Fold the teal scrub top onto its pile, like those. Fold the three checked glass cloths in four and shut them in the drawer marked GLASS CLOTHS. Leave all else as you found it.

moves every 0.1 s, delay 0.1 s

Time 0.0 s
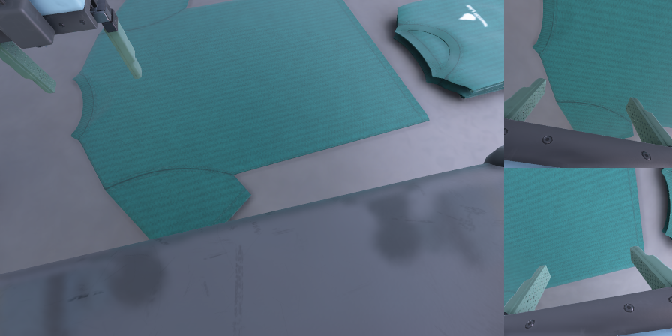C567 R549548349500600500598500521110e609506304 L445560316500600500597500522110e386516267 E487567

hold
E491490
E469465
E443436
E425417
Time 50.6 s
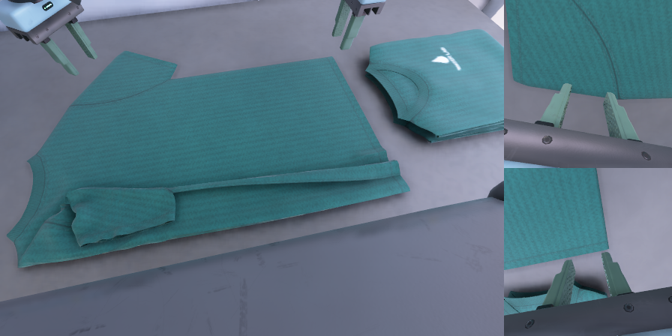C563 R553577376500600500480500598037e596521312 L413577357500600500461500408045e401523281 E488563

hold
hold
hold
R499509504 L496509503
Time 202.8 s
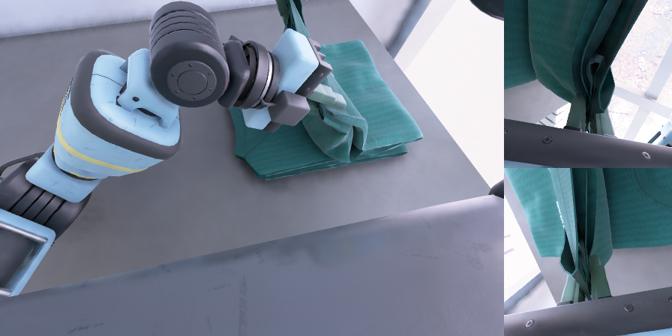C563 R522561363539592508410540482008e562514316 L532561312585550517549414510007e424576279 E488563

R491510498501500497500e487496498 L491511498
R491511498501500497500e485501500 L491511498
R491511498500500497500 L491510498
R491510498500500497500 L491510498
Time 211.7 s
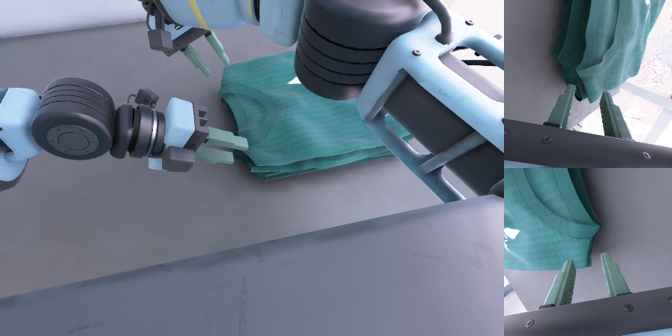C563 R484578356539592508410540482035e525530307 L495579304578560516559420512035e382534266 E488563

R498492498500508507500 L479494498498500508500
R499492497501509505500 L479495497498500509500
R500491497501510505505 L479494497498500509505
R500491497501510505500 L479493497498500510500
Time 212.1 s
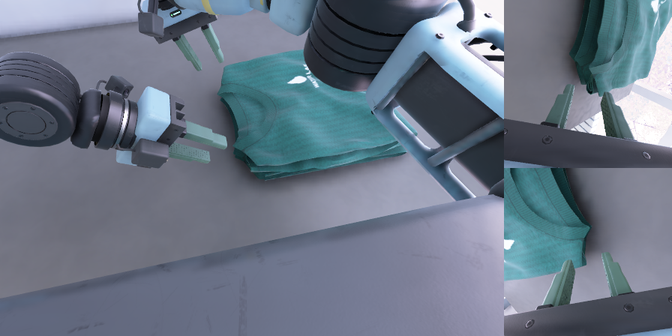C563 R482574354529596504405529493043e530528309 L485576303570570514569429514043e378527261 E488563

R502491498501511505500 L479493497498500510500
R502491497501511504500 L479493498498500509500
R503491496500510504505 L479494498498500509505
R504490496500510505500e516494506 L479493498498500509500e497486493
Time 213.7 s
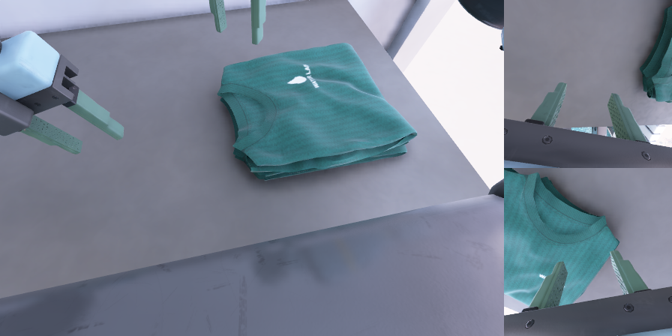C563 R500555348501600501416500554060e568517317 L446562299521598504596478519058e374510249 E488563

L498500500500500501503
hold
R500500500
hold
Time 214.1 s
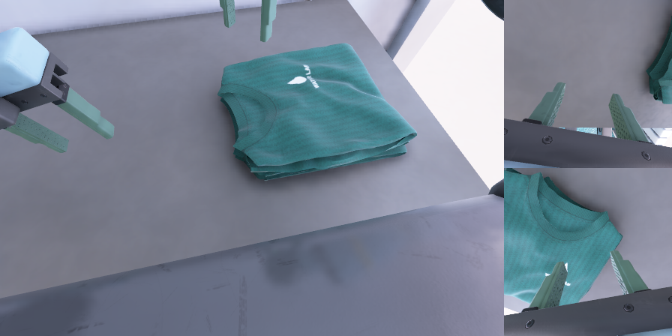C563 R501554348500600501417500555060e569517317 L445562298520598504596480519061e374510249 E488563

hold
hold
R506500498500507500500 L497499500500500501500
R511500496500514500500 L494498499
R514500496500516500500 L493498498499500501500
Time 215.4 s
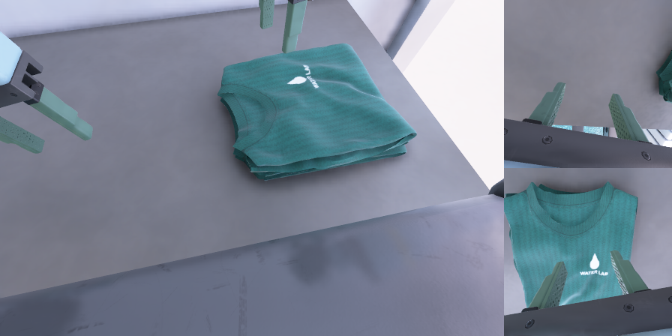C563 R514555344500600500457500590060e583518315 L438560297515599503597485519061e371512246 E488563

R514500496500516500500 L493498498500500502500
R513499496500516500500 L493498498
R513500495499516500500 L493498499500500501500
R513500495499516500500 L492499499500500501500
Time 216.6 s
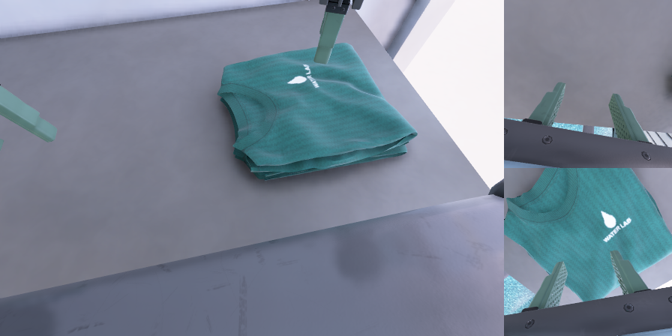C563 R533554337500600501533500595060e603517308 L428557295509600502598490519061e368513240 E488563

R513500496499516500500 L492499499499500502500
R513500496500516500500 L493499498
R513500495500516500500 L493498498500500501500
R514500495500516500500 L493498498500500502500
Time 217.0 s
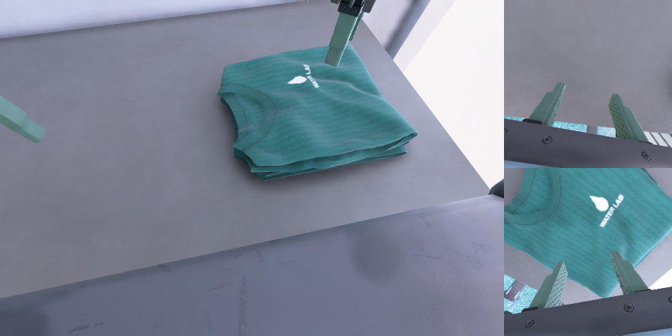C563 R538554335500600500555500584060e608517306 L425557294507600501598493519061e368513238 E488563

R514500496500516500500 L492498499
R513500496500515500500 L493498499500500501500
R513500495500515500500e511497492 L493498498499500502500e499497496
R514500495500516500500 L493498498e499497496
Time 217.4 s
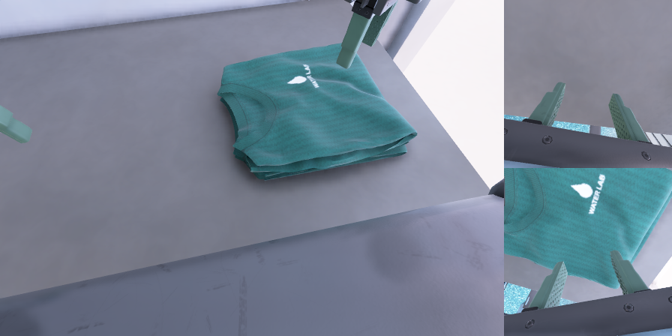C563 R544554333499600500573500568060e613517302 L422556293505600501598495519061e367513237 E488563

R514500495500516500500 L493498499500500501500e499499496
R513500496499516500500 L492499499500500502500
R513500496499516500500 L492499498
R513500496500516500500 L493498498500500501500
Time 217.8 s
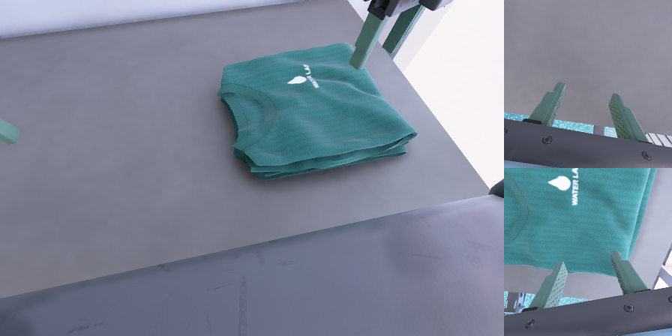C563 R550554331499600500588501548060e619517298 L418555293502600501598498519061e367513235 E488563

R513500495500516499500 L493498498499500501500
R514500495500516499500 L493498499499500502500
R513500496500515500500 L493498499
R508500497500509500500
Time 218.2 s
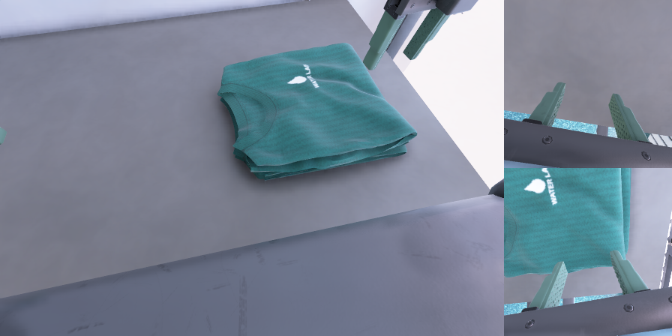C563 R556554329500600500597500525060e623518295 L415554292500600500598500519061e366513234 E488563

hold
hold
hold
hold
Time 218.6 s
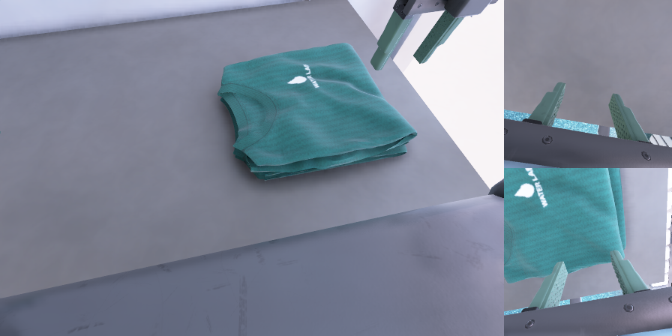C563 R557554328500600500598500520060e624518294 L414554292500600500598500519061e366513234 E488563

B500502500
B499503500
B499505500
B499507500
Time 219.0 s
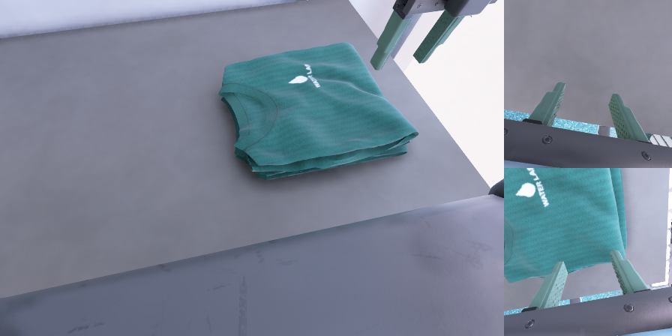C563 R557554328500600500598500520060e623518294 L414554292500600500598500519061e366513234 E488563

B499509500
B498510500
B498512500
B498513499
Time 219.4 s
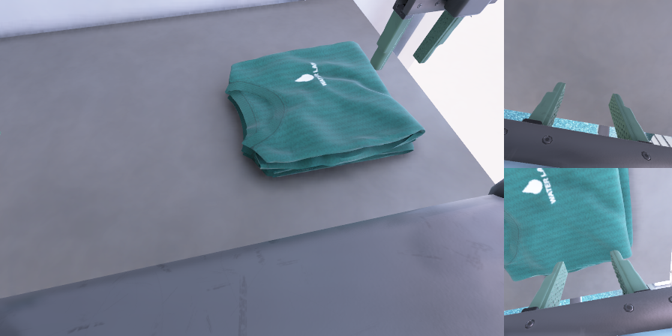C563 R557554328500600500598500520060e623518294 L414554292500600500598500519061e366513234 E488563

B498515499
B497517500
B497518500
B496519500
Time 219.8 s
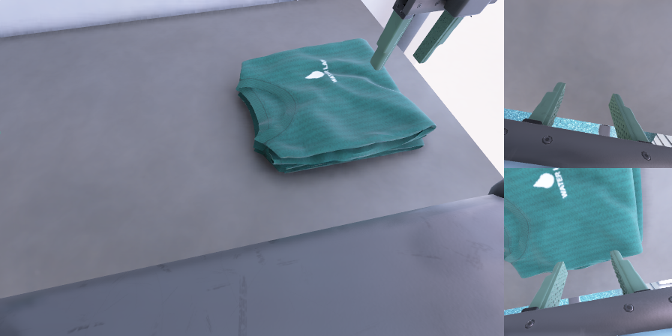C563 R557554328500600500598500520060e624518295 L414554292500600500598500519061e367513234 E488563

B496521500
B496523499
B496524499
B496525500
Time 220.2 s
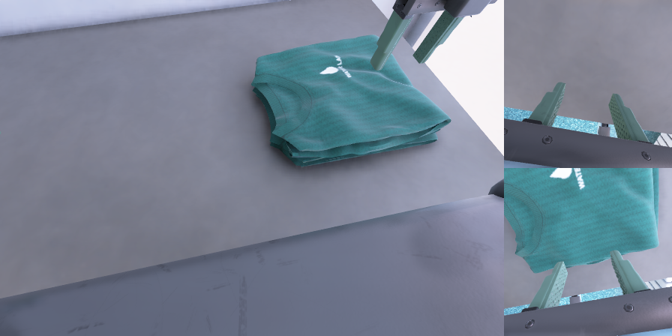C563 R557554328500600500598500520060e625518295 L414554292500600500598500519061e367513234 E488563

B496527500
B496528499
B495529499
B495530500
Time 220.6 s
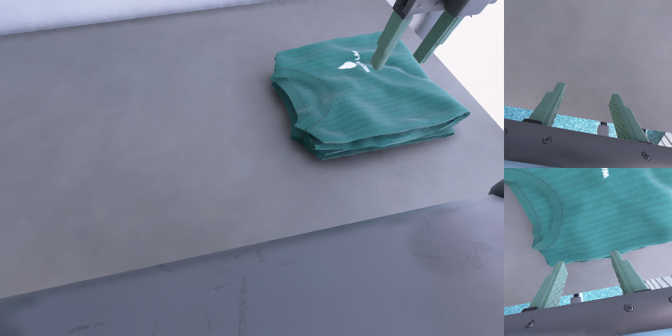C563 R557554328500600500598500520060e624518294 L414554292500600500598500519061e366513234 E488563

B495531500
B494533499
B494534499
B494534499
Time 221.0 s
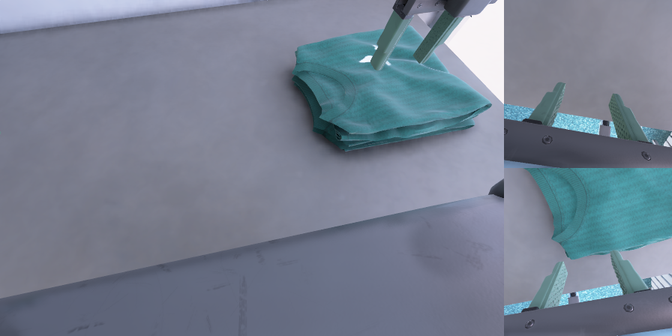C563 R557554328500600500598500520060e623518294 L414554292500600500598500519061e366513234 E488563

B494535500
B494536500
B494537499
B494537499
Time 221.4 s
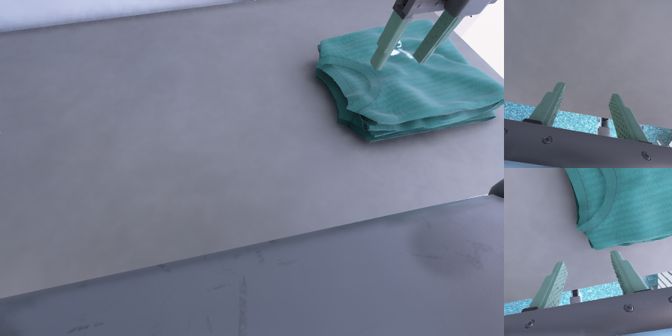C563 R557554328500600500598500520060e623518294 L414554292500600500598500519061e366513234 E488563

B494538499
L500500500 B493539499
B493539499
B493539500
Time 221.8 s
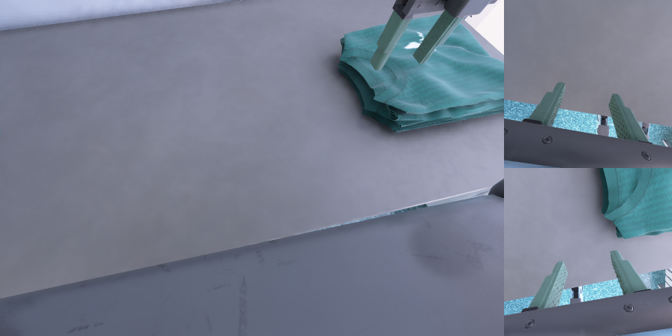C563 R557554328500600500598500520060e624518294 L414554292500600500598500519061e366513234 E488563

B494540500
B494540499
B493540499
B493541499
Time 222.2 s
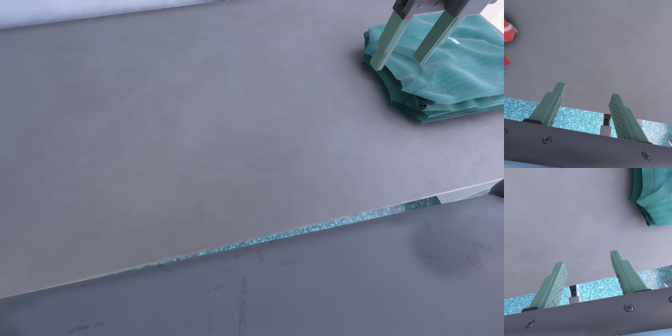C563 R557554328500600500598500520060e624518294 L414554292500600500598500519061e366513233 E488563

B493541499
B493540499
B493540500
B493540500
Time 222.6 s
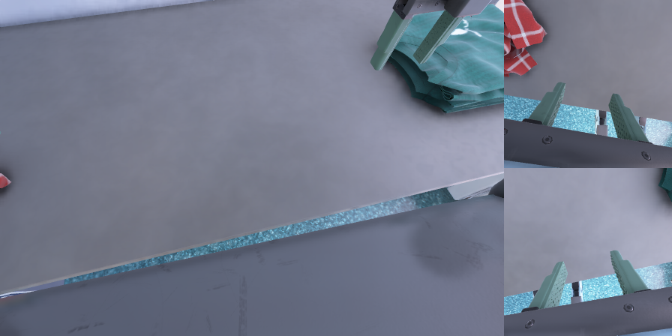C563 R557554328500600500598500520060e623518294 L414554292500600500598500519061e366513234 E488563

B494540499
B494539499
R500500501 B493539499
B493538499
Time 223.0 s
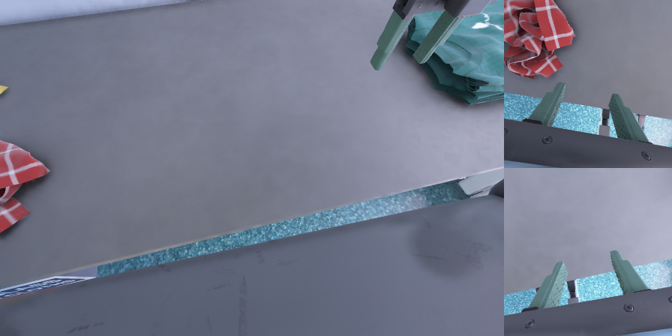C563 R557554328500600500598500520060e626518295 L414554292500600500598500519061e368513234 E488563

B494538499
B494538500
B494537500
B494536499
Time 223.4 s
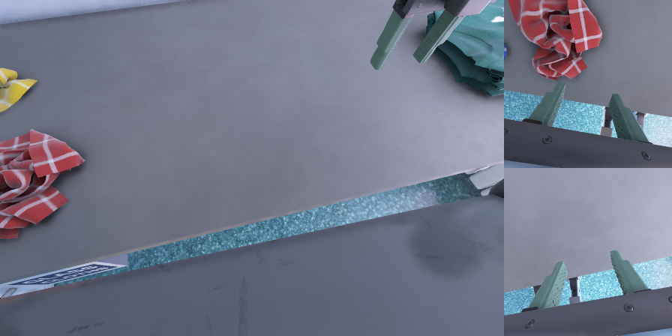C563 R557554328500600500598500520060e624518294 L414554292500600500598500519061e366513234 E488563

B494535499
B494534499
B494533500
B495532500
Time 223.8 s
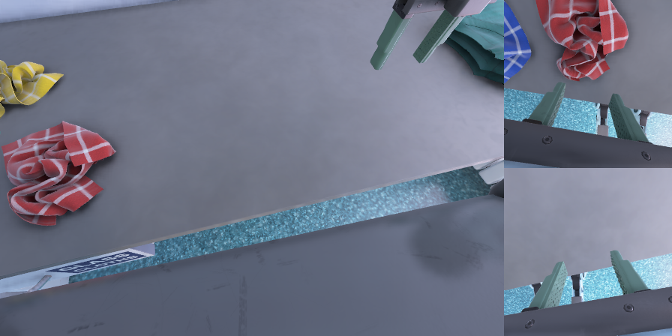C563 R557554328500600500598500520060e623518294 L414554292500600500598500519061e366513234 E488563

B495532499
B495531499
B495529499
B495528500
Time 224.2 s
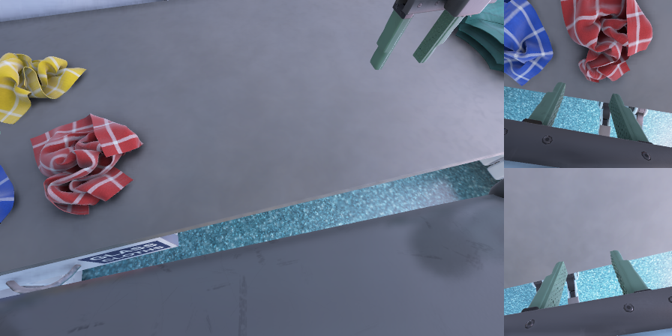C563 R557554328500600500598500520060e624518294 L414554292500600500598500519061e366513234 E488563

B495526500
B496525500
B496524499
B496523499
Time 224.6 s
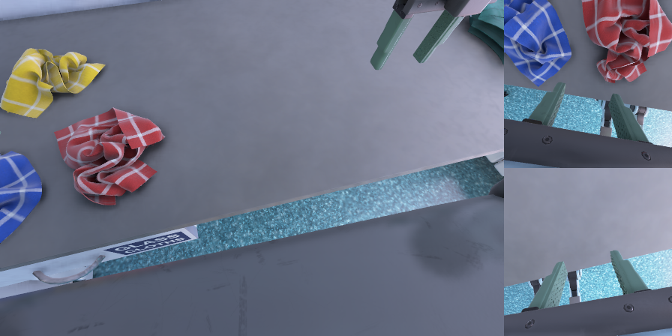C563 R557554328500600500598500520060e623518294 L414554292500600500598500519061e366513234 E488563

B497521500
B497519500
B497518500
B497517499
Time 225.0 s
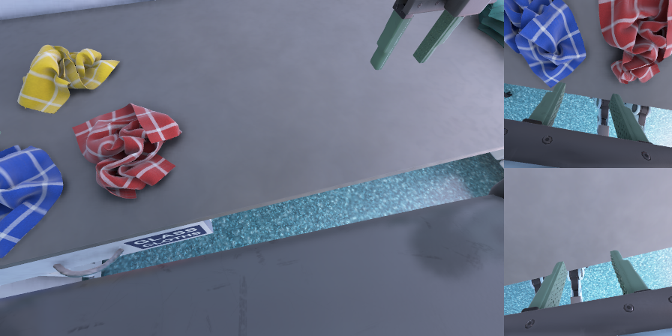C563 R557554328500600500598500520060e624518295 L414554292500600500598500519061e367513234 E488563

B497515499
B498513500
B498511500
B498510500
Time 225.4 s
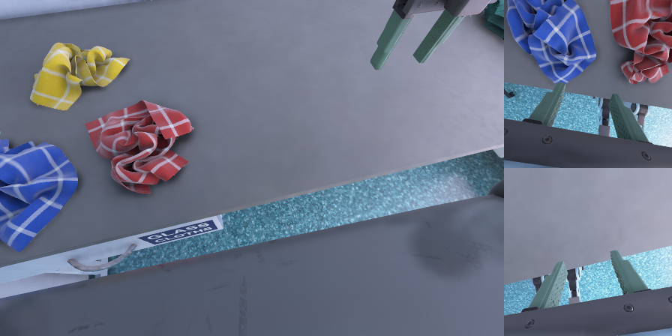C563 R557554328500600500598500520060e623518294 L414554292500600500598500519061e366513234 E488563

B499509500
B499507500
B499505500
hold
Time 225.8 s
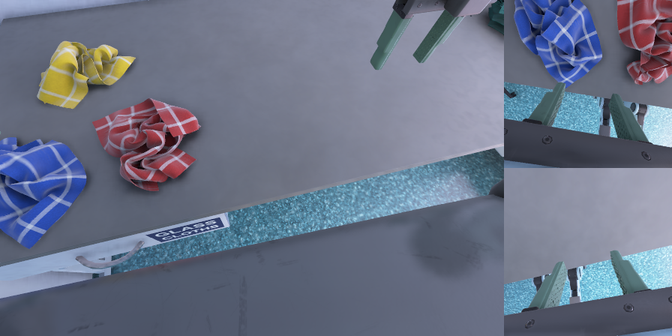C563 R557554328500600500598500520060e624518294 L414554292500600500598500519061e366513234 E488563

B500501500
hold
hold
hold
hold
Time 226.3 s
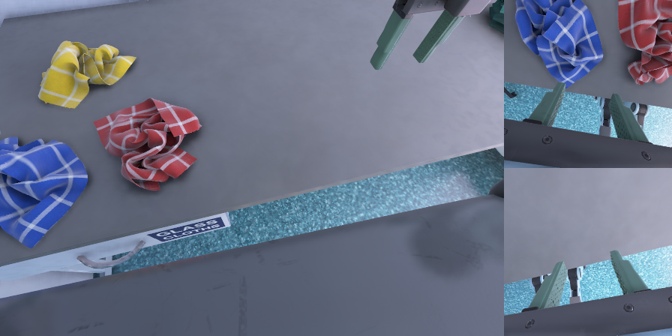C563 R557554328500600500598500520060e623518294 L414554292500600500598500519061e366513234 E488563

E513496
E539488
E571479
E593472
E595472
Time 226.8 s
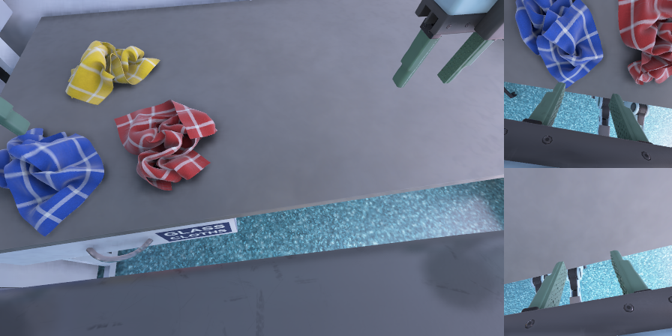C560 R573555315500600500600500501060e632519270 L426555306500600500600500501061e367514258 E499560

E574478
hold
hold
hold
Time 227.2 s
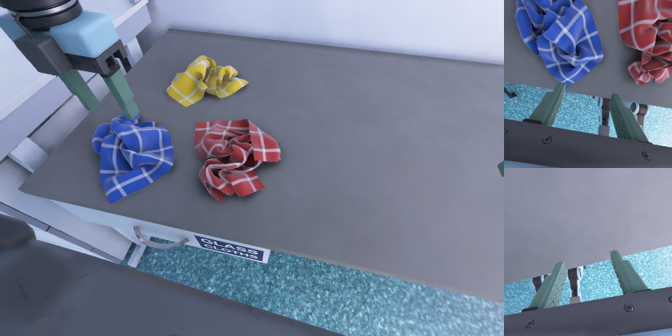C554 R593556289500600500596500471060e635520228 L450556324500600500596500471061e380515295 E517555

hold
hold
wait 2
R484503507500506500497 L504505507500498500497
R468507515500512500496 L509509513500497500500
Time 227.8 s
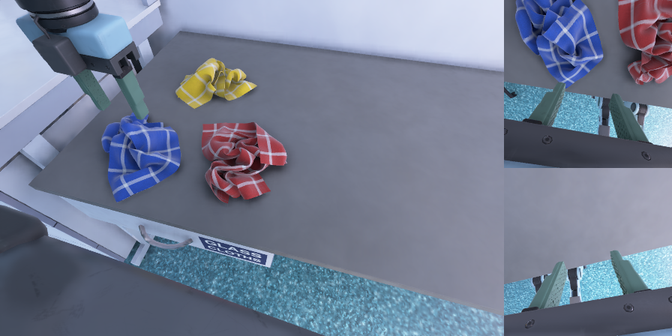C554 R593556288500600500595500469060e634520229 L451556325500600500595500470061e381515298 E517554

R461509519500514500500 L511512517500497500496
R462508518500515500500 L511512516500496500495
R463508517500515500500e481494532 L510510515500496500500
R462508517500514500496e479492531 L510510515501497500500
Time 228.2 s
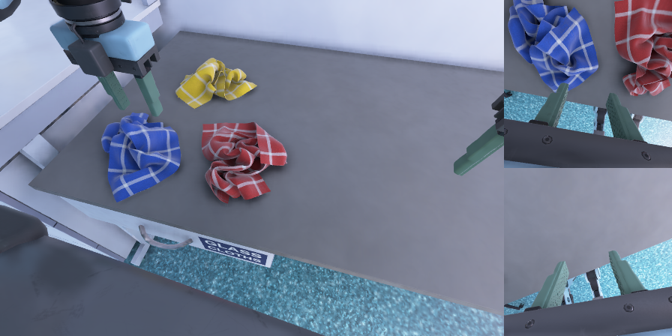C554 R576560296501600500586499449056e627518243 L455561332500600499597500476053e386516302 E517554

R462508517500514500500e478494530 L511511516501497500500
R462507518501515501500e476495529 L511512516500496500495
R463508518501515501500 L511511516500496499500
R463508517500514500496 L510511515500496500500
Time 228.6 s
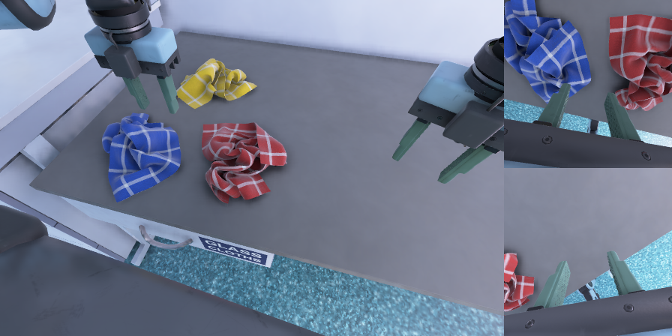C554 R559563304500600500573500431052e616515256 L460566339500600499598500481048e392516306 E517554

R462507517500514500500 L510510515501497500500
R462508517501514500500 L510511515501497500495e512499507
R462508517501514500500 L511510515500496500500
R463508517500515500496 L511510516500496500500
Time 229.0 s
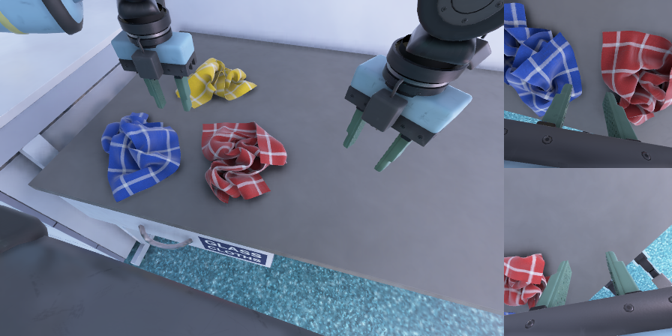C554 R543566311501600500556500417048e603515268 L465570345500600500599500486043e398517310 E517554

R463508518500515501500e466499520 L510511516501497500500
R463508518501514501500 L510511515501497500496
R462508517501514500500 L511511515500496500500
R463509517500514500496 L511511515500496500497
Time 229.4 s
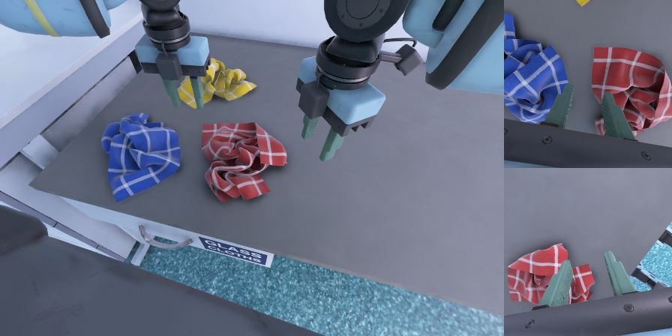C554 R526570320500600500536500407044e587516277 L470575352500600500600500492039e405519314 E517554

R463508518500514500500 L510511516501497500500
R465507516501513500500 L509510515501497499500
R478504509501508500500 L506506509
R493501503 L502501502500499500500
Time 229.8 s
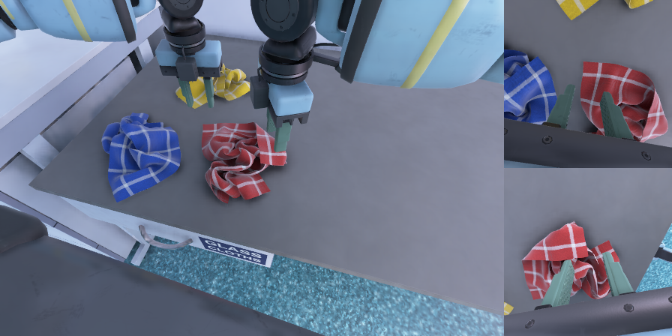C554 R511574326500600500517500401040e572519281 L474580359500600500600500497036e410521316 E517554

hold
hold
R500500496500494498500e499495499 L500500500
R499500492500487495500
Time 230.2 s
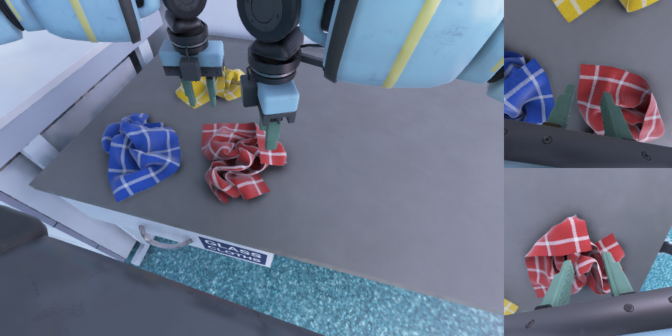C554 R510574327501600500517500401040e572518281 L474580359500600500600500497036e410521316 E517554

R499500490500485493500 L500500500500499500500
R499500491499485493500
R499500492499485493500
R500500492500485493500 L500501500500499500500
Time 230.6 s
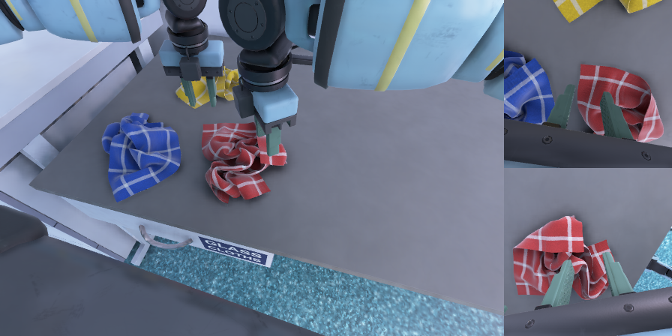C554 R510574323510599500538496408040e568516282 L474580359500600500600500498036e410521316 E517554

R500500492500485494500
R500500493499485494497
R500500494499485493500 L501500501500499500500
R499500494500485493500e492493499
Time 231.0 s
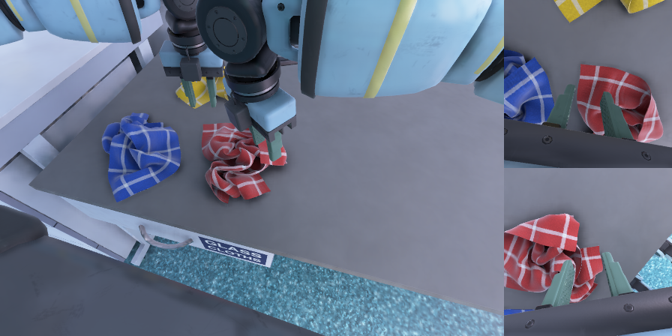C554 R510574320520598503558491419037e566515282 L474580359500600500600500499036e410521317 E517554

R499500494500485493500e492493499
R500500495499485493500e493495499 L500501500500499500500
R500500496499485494500
R499500496500485494500
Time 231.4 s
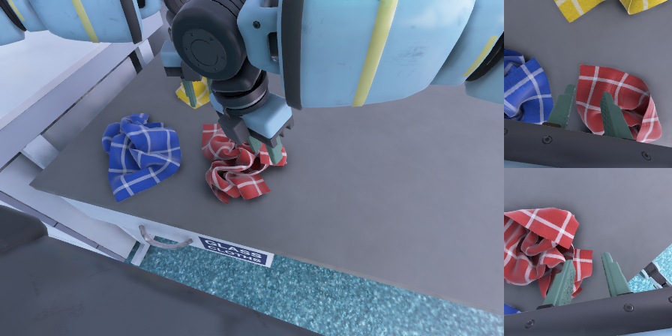C554 R510574317528596508572484433037e563513281 L474580359500600500600500501036e411521317 E517554

R500500496500485493500 L501500500500499500500
R500500496499485493500 L501501500
R500500497499485494500
R500501498500486494500 L500501501500499500500
